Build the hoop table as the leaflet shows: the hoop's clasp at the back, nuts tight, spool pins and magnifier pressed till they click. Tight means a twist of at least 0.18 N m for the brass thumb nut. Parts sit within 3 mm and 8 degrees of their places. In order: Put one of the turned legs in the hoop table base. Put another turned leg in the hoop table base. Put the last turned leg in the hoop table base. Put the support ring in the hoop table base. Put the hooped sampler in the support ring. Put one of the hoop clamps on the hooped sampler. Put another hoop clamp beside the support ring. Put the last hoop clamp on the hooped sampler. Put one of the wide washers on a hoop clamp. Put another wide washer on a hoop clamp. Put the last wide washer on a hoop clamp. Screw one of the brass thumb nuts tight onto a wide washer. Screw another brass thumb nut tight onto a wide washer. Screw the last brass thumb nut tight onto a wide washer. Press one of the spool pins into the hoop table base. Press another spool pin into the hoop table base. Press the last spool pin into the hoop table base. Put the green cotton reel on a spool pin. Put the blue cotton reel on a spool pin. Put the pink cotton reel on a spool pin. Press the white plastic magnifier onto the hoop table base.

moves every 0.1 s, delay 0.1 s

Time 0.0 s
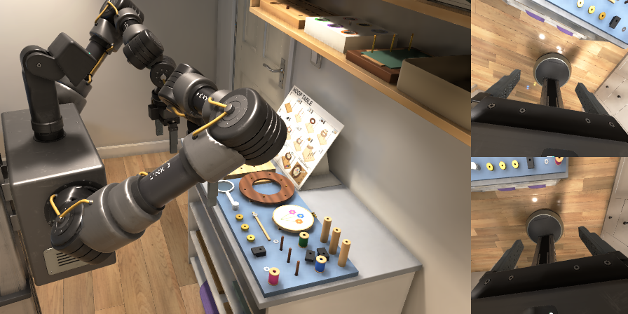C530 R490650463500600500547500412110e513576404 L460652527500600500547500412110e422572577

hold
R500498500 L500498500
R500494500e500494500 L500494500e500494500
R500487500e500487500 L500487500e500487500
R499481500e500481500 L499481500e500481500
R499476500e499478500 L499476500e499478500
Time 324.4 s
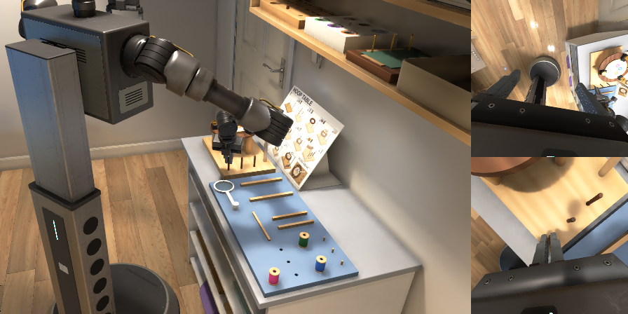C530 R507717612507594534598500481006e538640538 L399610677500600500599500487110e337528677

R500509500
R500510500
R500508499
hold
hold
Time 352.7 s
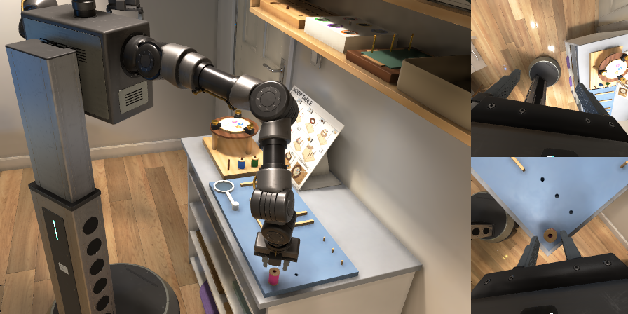C530 R541712466507594534598500481043e532601484 L400610677500600500599500487110e337528677

R501520500
R500517500
R500512500
R500506500
hold
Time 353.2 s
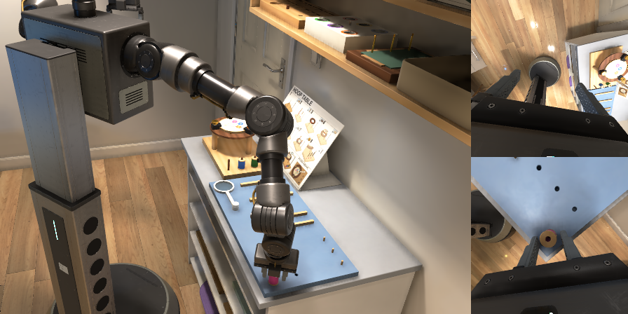C530 R542722466506594533598500481043e530609483 L400610677500600500599500487110e337528677

hold
R500499500500500500460
R500499500500500500460
R500500500500500500460
R500500500500500500464
hold
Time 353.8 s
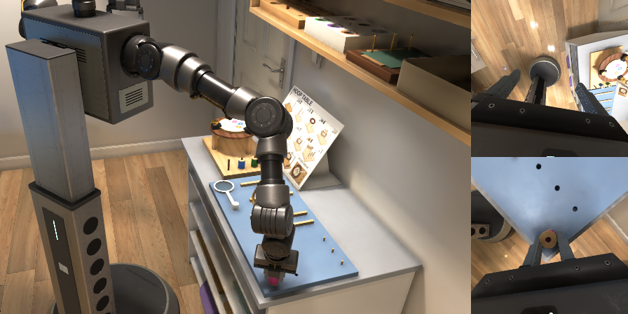C530 R542722466506594533598500481028e530610483 L400610677500600500599500487110e337528677

hold
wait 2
R499485501
R499472505
R496472521
R491481539
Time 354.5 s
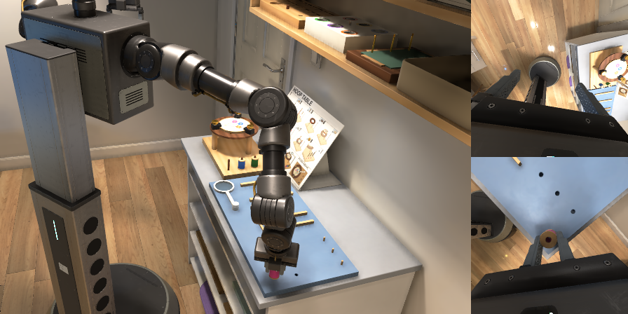C530 R541715468506594533598500481028e531603484 L400610677500600500599500487110e337528677

R488489549500500500500
R488494553
R488497554
R488497553
R488497554
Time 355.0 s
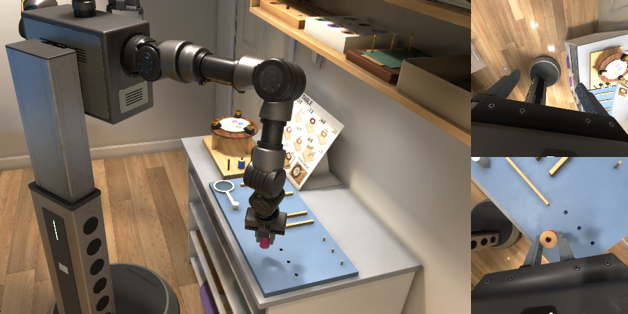C530 R535711494507594533598499481028e534586488 L400610677500600500599500487110e337528677

R488497554
R488497554
R489497553
R488497554
R488498553
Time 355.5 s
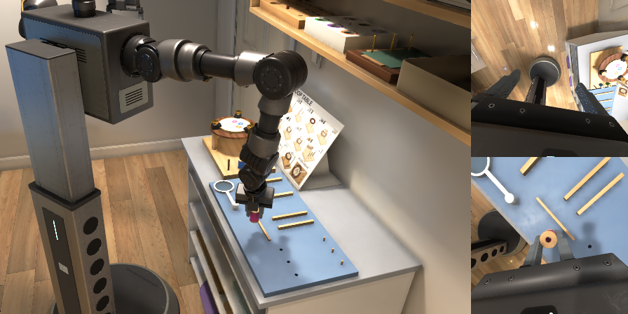C530 R528709522507594533598500481028e535582489 L400610677500600500599500487110e337528677

R488498553
R488497554
R489497554
R489497554
R488498553
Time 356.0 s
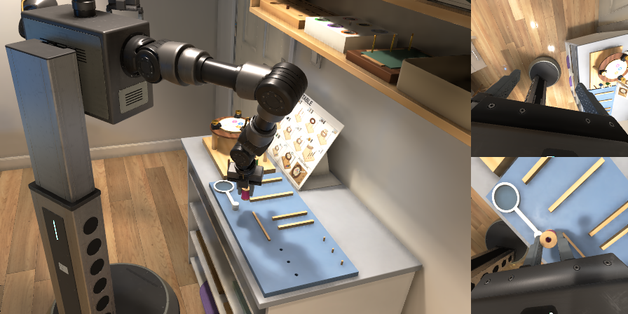C530 R521708550507594533598500481028e536592490 L400610677500600500599500487110e337528677

R488498553
R488498553
R488497554e508550535
R488497553500500500500
R489497553
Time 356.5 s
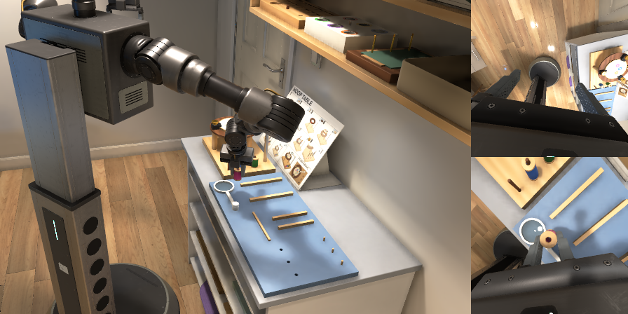C530 R514707578506594534598500481028e539616500 L400610677500600500599500487110e337528677

R488498552
R489498551
R490498545
R492498537
R493499528e500506536
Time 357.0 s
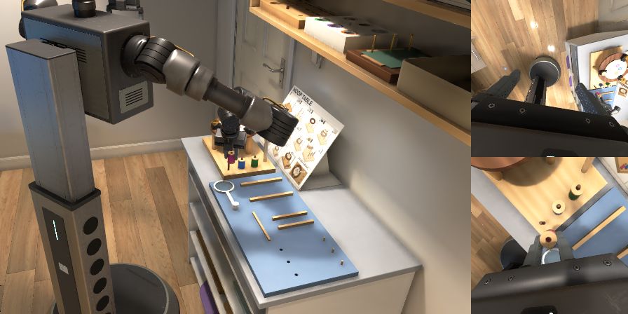C530 R508705604506594534598500481028e540634529 L400610677500600500599500487110e337528677

R495500520e502499526
R498499510e502497514
Re501498504
hold
hold
